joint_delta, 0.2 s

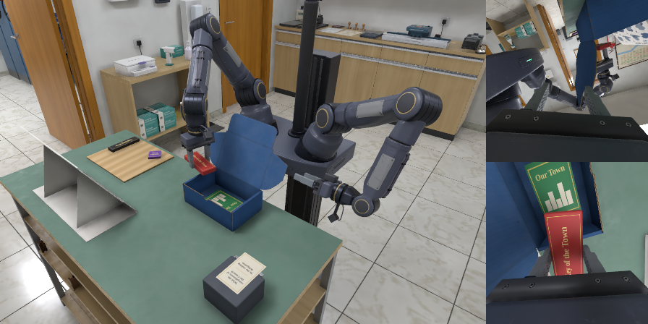R joints -10 34 7 103 -30 53 -41, 449 -119 138, 0 0 -100, 98 -22 0, 54. L joints 61 45 13 114 31 83 -4, 286 221 141, 0 -100 -1, 90 0 43, 64. Torso joints 576. Base. Camera 1112 664 770, -64 -55 -53, -66 76 0

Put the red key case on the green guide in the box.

R455550521484482494495489 B500500500
